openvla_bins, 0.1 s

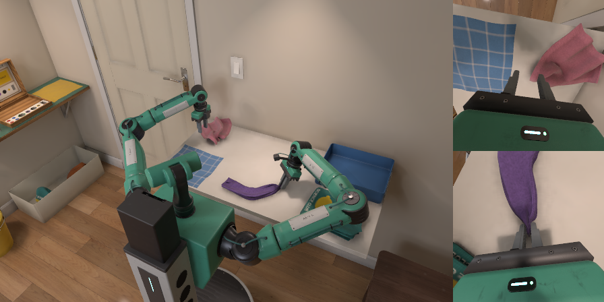R 259 159 1628, -31 80 52, -27 -59 76, 11. L -125 -121 1856, 5 77 64, 52 -56 64, 41. Base. Camera 1952, -5 -78 -63

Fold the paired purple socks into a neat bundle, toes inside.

127 128 128 128 128 128 0 128 128 128 128 128 128 94 128 128 128
